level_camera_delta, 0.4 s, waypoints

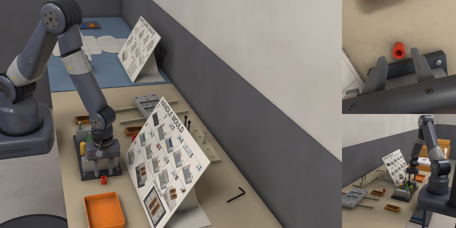R -177 847 1041, 0 100 0, -95 0 -32, 39. Base. Camera 899, 4 49 87, 100 -7 0

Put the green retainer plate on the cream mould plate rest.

R489424530500500500529 B500500500
